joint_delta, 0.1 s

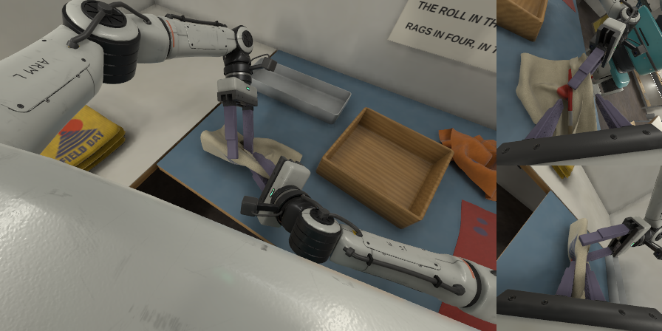R joints 45 21 -90 117 -7 -61 10, 416 118 49, 64 58 -50, 69 -15 71, 20. L joints 83 20 -117 44 143 -104 -73, 426 162 55, -71 -32 -63, -69 15 70, 80. Torso joints 375. Base. Head 22 58. Camera 134 26 509, 49 20 -85, 37 -93 0

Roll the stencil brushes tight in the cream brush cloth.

R500500500500499501500494 L503505501510500502504497 B500500500
